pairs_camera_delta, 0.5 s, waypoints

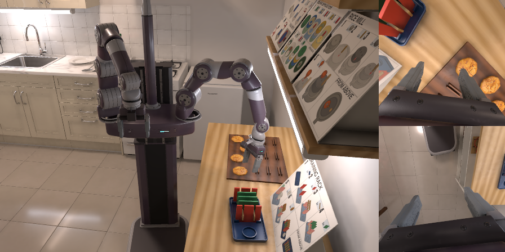R -221 31 1260, 0 89 46, 100 -1 3, 94. L 300 193 1533, -16 89 42, -40 -45 80, 76. Base. Camera 998, 0 -89 -46

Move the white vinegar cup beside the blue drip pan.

R: position x=+0 y=-1 z=+1 rotation rx=-0.1 ry=+0.0 rz=+0.0 | L: position x=+43 y=-69 z=+181 rotation rx=+3.1 ry=-22.3 rz=-15.6 | base forward=+0 left=+0 turn_left=+0.0
